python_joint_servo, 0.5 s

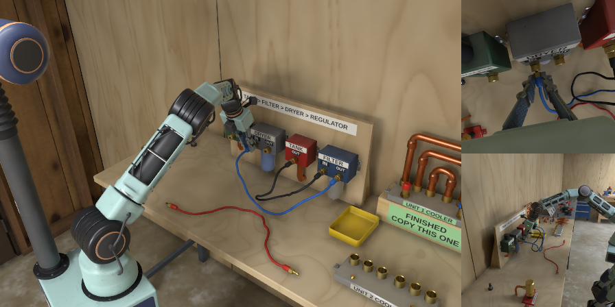R joints -3 51 41 69 -48 52 37, 685 286 167, 38 9 -92, 24 -97 0, 17. Torso joints 393. Base. Camera -163 -827 992, 48 70 -52, 81 -59 -4
arm.servo_j([-0.057, 0.898, 0.719, 1.211, -0.833, 0.905, 0.652])
arm.gripper.move(0.017)
torso.move(0.393)
base.move(0.000, 0.000, 0.000)

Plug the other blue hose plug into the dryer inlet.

arm.servo_j([-0.056, 0.890, 0.708, 1.228, -0.854, 0.856, 0.671])
arm.gripper.move(0.000)
